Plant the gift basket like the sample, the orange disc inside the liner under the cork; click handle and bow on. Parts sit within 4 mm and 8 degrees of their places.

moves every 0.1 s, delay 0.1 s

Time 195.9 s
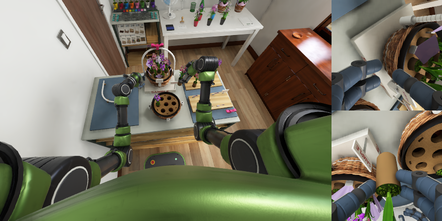C564 R530650378452588505487498401024t500479645i512520646m488522647e559652286 L466657383518579558542440568013t500516645i512486646m488485646e452656259

R456517435497486499500
R456517435498486500500
R457517436499487500500
R459515442502489500500
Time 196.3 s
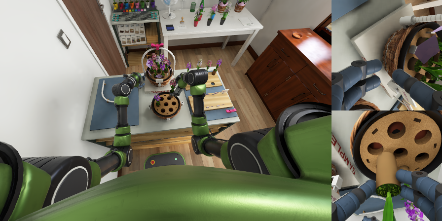C564 R515656355453588495503496400024t500479645i512520646m488522647e558657270 L466657383518579558542440568013t500516645i512486646m488485646e452656259

R464514450504491500500
R476515466504494501500
R488517482
R496513494
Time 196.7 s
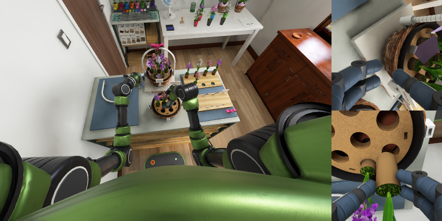C564 R504661340454589494513500401024t500479645i512520646m488522647e560658258 L466657384518579558542440568013t500516645i512486646m488485646e452656259

hold
hold
hold
hold
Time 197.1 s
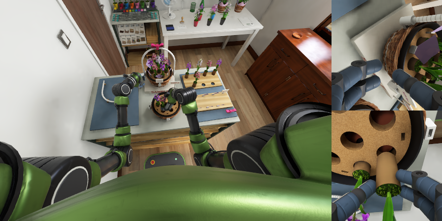C564 R504664339453588494513500401024t500479645i512520646m488522647e561659256 L466657384518579558542440568013t500516645i512486646m488485646e452656259

R501505498500500498500
R501510498500500497500
R501514499
R501516499
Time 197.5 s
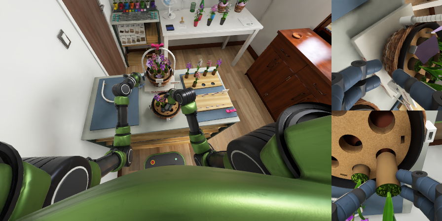C564 R504667339455589494513500401024t500479645i512520646m488522647e561659256 L466657384518579558542440568013t500516645i512486646m488485646e452656259

R500518499
R500520499500500500500
R500519499
R500517499
